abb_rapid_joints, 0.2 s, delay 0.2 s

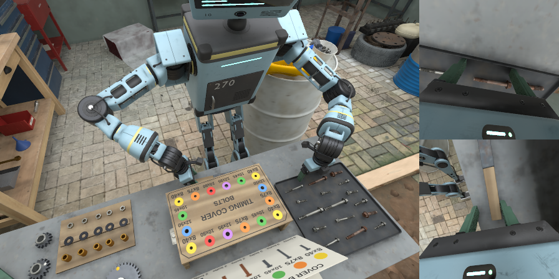R joints 79 74 -93 121 81 -50 138, 346 -281 19, 3 38 -92, 100 -7 0, 48. L joints 75 35 -71 89 -117 88 -132, 507 204 18, -1 1 -100, 2 100 1, 96. Torso joints 464. Base. Camera 806 -358 838, -61 20 -77, 34 94 -2
T_ROB_R: MoveAbsJ [78.9,73.8,-93.0,120.5,81.4,-49.6,137.6], vmax, fine, tool0;
T_ROB_R: g_MoveTo 47.8;
T_ROB_L: MoveAbsJ [75.5,34.8,-71.0,88.5,-117.0,88.3,-131.8], vmax, fine, tool0;
T_ROB_L: g_MoveTo 96.0;
Set_torso [464.4];
Set_base [0.0,0.0,0.0];

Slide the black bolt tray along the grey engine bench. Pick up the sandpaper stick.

T_ROB_R: MoveAbsJ [78.8,73.9,-92.9,120.7,81.3,-49.5,137.6], vmax, fine, tool0;
T_ROB_R: g_MoveTo 0.4;
T_ROB_L: MoveAbsJ [73.5,38.2,-71.3,96.2,-117.7,88.8,-127.5], vmax, fine, tool0;
Set_base [0.1,0.0,0.0];
